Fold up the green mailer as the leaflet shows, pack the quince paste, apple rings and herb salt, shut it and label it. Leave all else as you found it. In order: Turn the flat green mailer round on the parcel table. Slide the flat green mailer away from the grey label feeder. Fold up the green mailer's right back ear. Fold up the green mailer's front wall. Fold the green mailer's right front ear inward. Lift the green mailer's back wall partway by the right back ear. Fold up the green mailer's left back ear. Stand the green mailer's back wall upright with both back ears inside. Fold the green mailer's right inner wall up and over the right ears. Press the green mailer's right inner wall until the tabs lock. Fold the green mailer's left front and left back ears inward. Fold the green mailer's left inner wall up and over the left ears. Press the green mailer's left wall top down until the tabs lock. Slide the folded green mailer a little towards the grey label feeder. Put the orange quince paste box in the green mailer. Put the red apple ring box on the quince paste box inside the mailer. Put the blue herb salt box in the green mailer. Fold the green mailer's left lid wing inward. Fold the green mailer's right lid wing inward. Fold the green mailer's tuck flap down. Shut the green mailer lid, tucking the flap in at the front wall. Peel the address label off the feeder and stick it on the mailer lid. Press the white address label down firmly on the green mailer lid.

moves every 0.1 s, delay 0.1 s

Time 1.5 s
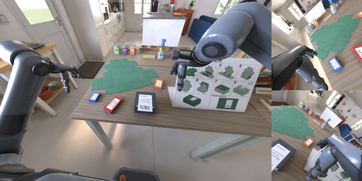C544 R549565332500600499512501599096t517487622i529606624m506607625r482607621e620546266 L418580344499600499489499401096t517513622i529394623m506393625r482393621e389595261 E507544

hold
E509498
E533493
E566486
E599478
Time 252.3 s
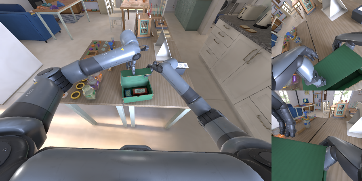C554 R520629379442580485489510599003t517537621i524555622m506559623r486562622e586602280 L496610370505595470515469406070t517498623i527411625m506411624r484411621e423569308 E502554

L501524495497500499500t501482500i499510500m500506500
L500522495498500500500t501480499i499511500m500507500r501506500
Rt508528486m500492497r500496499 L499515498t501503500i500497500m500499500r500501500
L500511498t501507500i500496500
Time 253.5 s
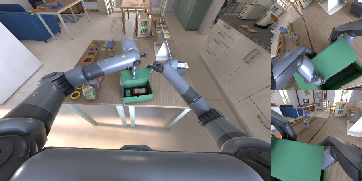C554 R520629379441579484488511599004t518536621i524555622m506559623r486562622e586602280 L496617367505594466515465407066t517494623i527412624m506412624r484413621e423572307 E502554

R509500502 Lt500493500
R515497503t500501500m500501500r500501500
R520496503t500500499i500502500m500502500r500502500 Lt500496500i500502500m500501500
R524493505t500492500i501510501m500508500r499509500 Lt500497500
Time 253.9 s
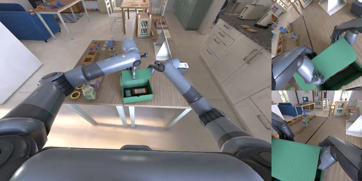C554 R524629379443581484489513599008t518533622i524556622m506560623r486563622e588601279 L496618367506594466514465407063t517493623i527413624m506413624r484415621e424572306 E502554

R527489506t500492501i501510502m500507501r499506499 Lt500498500i500501500
R528487507t499491502i501510502m500507501r499505499 L500507494505500501500t500499500m500500501
R529486506t499490501i501512501m500510501r499507500 L501514485512500502500t500499500i500499500m500499500r500499500
R528483505t500487501i501516501m500514501r499512500 L502517480516500502500t500501500r500498500
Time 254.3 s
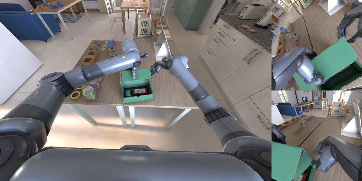C554 R537624382443581484490513599028t517524623i525567624m506569624r485571621e593597280 L496619365504596471515471406064t516494623i527414624m506413625r484415621e421574304 E502554

R527481503t500485500i502516500m500516500r499513500 L502518479517500503500t500499500r500499500e486511489
R526480503i501511500r499510500 L502521482517499503500t500499500i500499500m500499500r500499500e489511490
R526481503t500494500 L502524484516500502500t500501500i500498500m500497500r500497500
R518486502 L502523487510500502500i500499500r500498500
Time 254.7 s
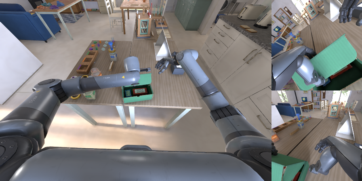C554 R549615383443581484490513599060t517509623i527585625m506586625r484585621e598593281 L498625359501600497516497401071t516497623i528410624m506410624r484412620e416579301 E502554

R508495502 L500513495504500501500
R501500501
Lt501497501
Lt501496501
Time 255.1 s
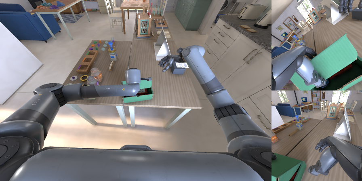C554 R552613384443581484490513599062t517507623i527586625m506586624r484586621e598592281 L498629357499600504515504401075t516499623i528408624m506408624r484410620e416581300 E502554

Lt501495501i500502501
Lt501496501i500503501m500501501r500500501
R500502500 Lt501494501i500505501m500502501r501506501
Lt501491500i499507500m500503500
R500501501 Lr500501500
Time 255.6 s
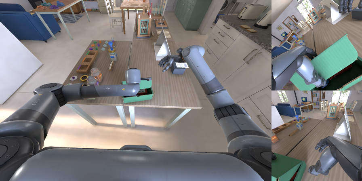C554 R552613383443581484490513599062t517507623i527586625m506586624r484586621e598592280 L498629357499600503515503401075t517500624i528409625m506408625r484412621e416581300 E502554

Lt500490501i500505500
Lt500491501
L500504499501500500500t500494500i500503500m500501500
L500510496505499501500t500499500i500501500
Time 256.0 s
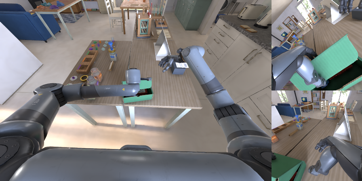C554 R552613383443581484490513599062t517507623i527586625m506586624r484586621e598592281 L498630357499600504515504401074t516500623i528410624m506409624r484411621e416581299 E502554

L500516493509499501500t500502500i500499500m500499500r500499500
L500520493510500502500m500498500
L500520494509500502500t501499500m500499500
L501516495508500501500t500498500i500500501m500499500r500499500
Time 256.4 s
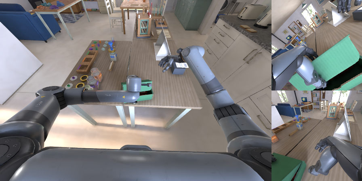C554 R552613384443581484490513599062t517507623i527586625m506586624r484586621e598592281 L498635355497599517515517403081t516504623i528408624m506407624r484410621e416585297 E502554

L501513494t500501500i500497500m500497500r500496500
L500511494496500499500m500497500
L500507496492500499500i500498500m500497501r500497500
L500504498494500499500m500499501e499497501
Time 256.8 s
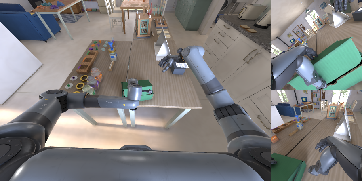C554 R552613384443581484490513599062t517507623i527586625m506586624r484586621e598592281 L499638352497598520515520403086t516506623i528404624m506403624r483406621e416587296 E502554

L500504499t500499501
Lt500499500i500502500m500502500r500500501
hold
L500503499497500500500t500504500i500496501m500498501r499494500
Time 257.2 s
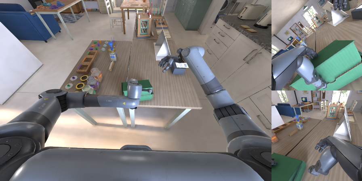C554 R552613384443581484490513599062t517507623i527586625m506586624r484586621e598592281 L499639352498599517516517403086t516505623i528403624m506401624r483405621e416586296 E502554

L500503494492500499500t500506500i501493500m500494501r499489499
L501503491490500498500t500500501i500499501m500498501r500495499
L501506490491501499500t501503499i500497499m500496500r500496500
L501508490493501499500r500498500
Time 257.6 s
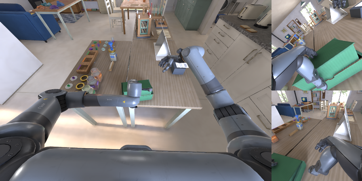C554 R552613383443581484490513599062t517507623i527586625m506586624r484586621e598592280 L499639349499600510516510402096t516509623i529396624m506394624r482396621e416586296 E502554

L501510491494500499500t501504499i500497499m500497501r500496500
L501511492495500499500i500498499m500500501
L500511495496500500500t500501500m500503502
L500510498i500501500m500506502
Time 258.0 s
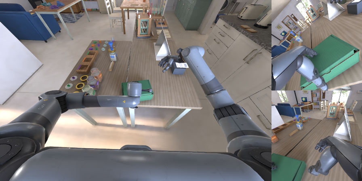C554 R552613383443581484490513599062t517507623i527586625m506586624r484586621e598592280 L500642346500600502515502401096t517512622i529393623m506387624r482393621e416588295 E502554

Lm500507502
Lm500508502
hold
L500505499498500499500m500510502
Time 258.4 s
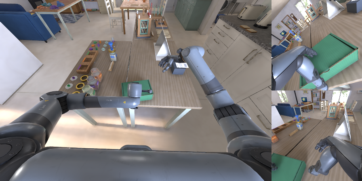C554 R552613384443581484490513599062t517507623i527586625m506586624r484586621e598592281 L500644346499600502516502401096t517513622i529394623m506388624r482393621e416588295 E502554

hold
Lm500511502
L500502499m500512502
L500494499m500513502e498494503
L497485499t500498501i500503502m500509501r500503500
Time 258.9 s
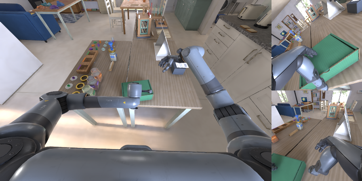C554 R552613383443581484490513599062t517507623i527586625m506586624r484586621e598592280 L500643345500600502516502401096t517513622i529394623m506393625r482393621e416587295 E502554

L489478500t500496501i500505502m500499499
L481477500t500489503i499511503m500498500r501506500
L478478500t500496501i500503500m500501499r500503500
L476478500t500494502i500503501m500502500r501506500
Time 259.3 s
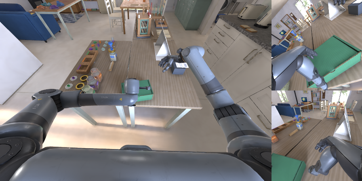C554 R552613383443581484490513599062t517507623i527586625m506586624r484586621e598592280 L495636345500600500516500401093t517508623i528400625m506397625r482397621e411584295 E502554

L476479500t499502499i500497499m500499499r500501500
L476482500500502501500t499497500i500503500m500504500r500505500e478483491
L477489501500507501500t500498499r500505500e475481488
L476495503500512500500t500497499i499506499m500508500
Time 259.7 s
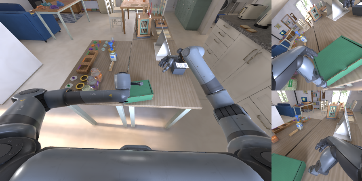C554 R552614383443581484490513599062t517507623i527586625m506586624r484586621e598592280 L484626345500600500513500401085t517503624i528403625m506401625r483403621e399576289 E502554

L476499503500515500500t500497500i500503500m500505500r500505500
L476500503500515500500t500495500i500503500m500505500r500505500
L476501503500515500500t500494500i500505500m500505500r500505500
L476500504500516500500t500492500i499508500m500508500r500505500
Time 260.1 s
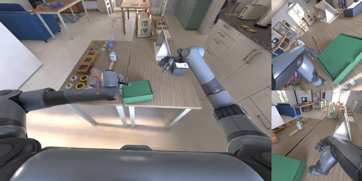C554 R552614383443581484490513599062t517507623i527586625m506586624r484586621e598592280 L474626347500600500491500400074t517498624i528408625m506408625r483409621e389568281 E502554

L476501503500516500500t500496500i500504500m500505500r500505500
L476500503500515499500t500496500i500504500m500505500r500505500
L475500503500515499500t500496500i500504500m500505500r500505500
L475501504500515500500t500493500i499507500m500505500r500505500
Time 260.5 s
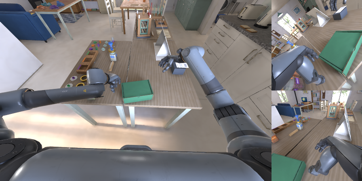C554 R552614383443581484490513599062t517507623i527586625m506586624r484586621e598592280 L465626348500600500471500404063t517493624i527414625m506414625r484414621e383561274 E502554

L476501504500516500500t500491500i500504500m500505500r500505500
L479500503500514500500t500496500i500505500m500505500r500505500
L488499502500507500500t500497500i500505500m500505500r500505500
Lt500495500m500502500
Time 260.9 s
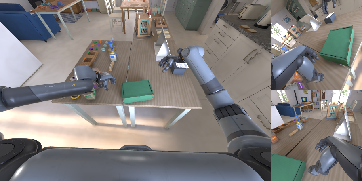C554 R552614383443581484490513599062t517507623i527586625m506586624r484586621e598592280 L453626349500600500449500414047t517485624i526421625m506421625r485421621e379552268 E502554

L500500500t501486498i499507499m500504499
Lt500499500i500501500m500501500
Li500499500
hold
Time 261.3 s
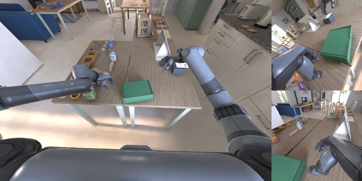C554 R552614383443581484490513599062t517507623i527586625m506586624r484586621e598592280 L453626350500600500449500414036t517478623i526426625m506425624r485424621e379552268 E502554

L501499499
hold
hold
hold
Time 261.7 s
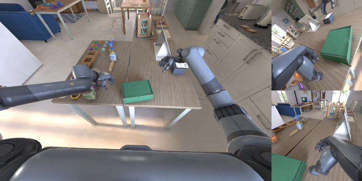C554 R552614383443581484490513599062t517507623i527586625m506586624r484586621e598592280 L454626349500600500449500414042t517482624i526424625m506424625r485424621e379552268 E502554

B500500498
B500500492
B500500484
B500500475
R502500499 B500500468
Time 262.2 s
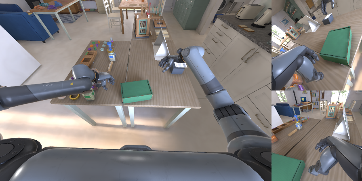C554 R552613383444581484490513599062t517507623i527586625m506587624r484586621e599592279 L454626349500600500449500414042t517482624i526424625m506424625r485424621e380552269 E502554

L502500500 B500500461
B500500455
R501500500 B500500449
B500500444
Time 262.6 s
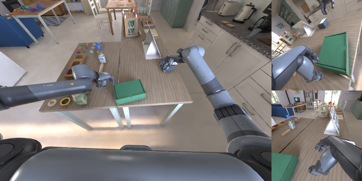C554 R552614383444581484490513599062t517507623i527586625m506587624r484586621e600592278 L454626349500600500449500414042t517482624i526424625m506424625r485424621e380552270 E502554

L501500500500501500500 B500500439
B500500434
R501499499 B500500428
B500500424
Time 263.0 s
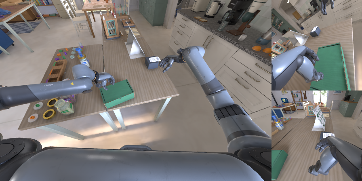C554 R553614383443581484490513599062t517507623i527586625m506587624r484586621e598592280 L454626349500600500448500415042t517482624i526424625m506424625r485424621e379552268 E502554

B500500421
R501500500 L501499500 B500500419
B500500417
B500500415
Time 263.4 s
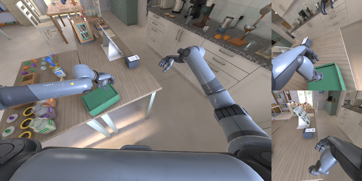C554 R553614383443581484490513599062t517507623i527586625m506587624r484586621e598592280 L454626349500600500448500415042t517482624i526424625m506424625r485424621e379552268 E502554

R500500499 B500500414
B500500415
B500500416
B500500417
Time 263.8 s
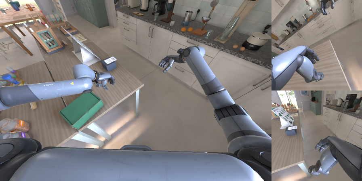C554 R553614383443581484490513599062t517507623i527586625m506587624r484586621e598592280 L454626350500600500448500415042t517482624i526424625m506424625r485424621e379552268 E502554

B500500418
B500500422
B500500426
B500500430
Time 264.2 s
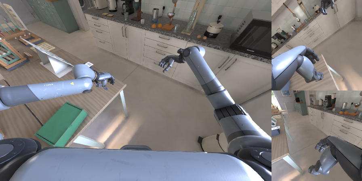C554 R553614383443581484490513599062t517507623i527586625m506587624r484586621e600592277 L454626350500600500448500415042t517482624i526424625m506424625r485424621e380552271 E502554

B500500433
R499499500 L499500499 B500500439
B500500445
B500500452
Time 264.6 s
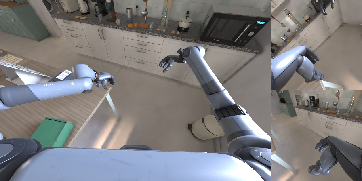C554 R553613383443581484490513599062t517507623i527586625m506587624r484586621e599592278 L454626349500600500448500415042t517482624i526424625m506424625r485424621e380552270 E502554

B500500457
R498500500 B500500464
B500500471
L499500500 B500500479
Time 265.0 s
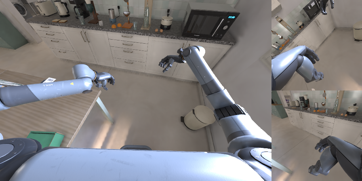C554 R552613383443581484490513599062t517507623i527586625m506587624r484586621e598592280 L454626349500600500448500415042t517482624i526424625m506424625r485424621e379552268 E502554

B500500486
R498500500 L498500499500499500500 B500500493
B503500501
B510500508
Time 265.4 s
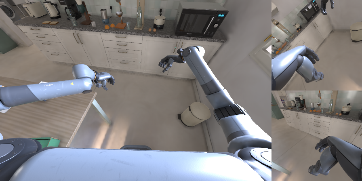C554 R552614383443581484490513599062t517507623i527586625m506587624r484586621e598592281 L453626349500600500449500414042t517482624i526424625m506424625r485424621e379552268 E502554

R500500501 B519500516
B527501523
R499502504 L499502504 B535501530
B543501534
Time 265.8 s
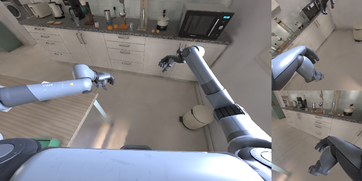C554 R552613384443581484490512599062t517507623i527586625m506587624r484586621e597592284 L453626349500600500449500414042t517482624i526424625m506424625r485424621e378552269 E502554

B550502538
R499501501 B556502544
L499501501 B560503547
B563503548
